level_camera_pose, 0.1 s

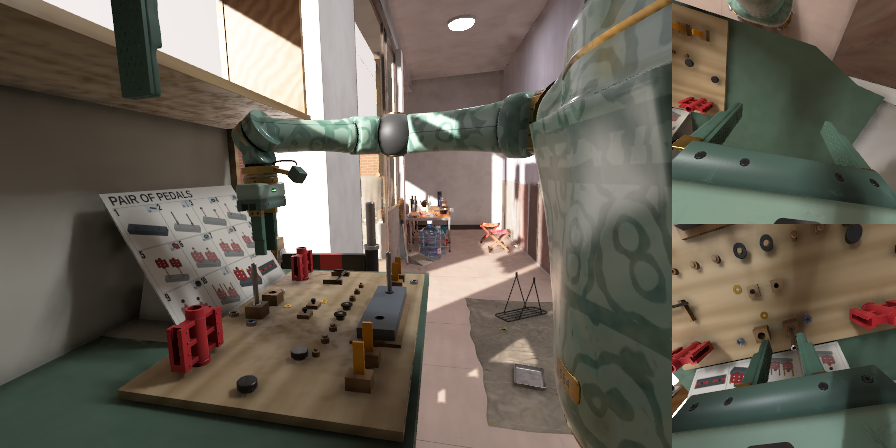R -139 128 682, 1 100 -1, -27 -1 -96, 36. L -127 -63 163, 0 100 0, -24 0 -97, 110. Base. Camera 1078, -1 13 99, 100 5 0
R465532421501600499473499404036 L468484291500600500476500403110 B500500500

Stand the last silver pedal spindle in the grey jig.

R459533420500600500473500404036
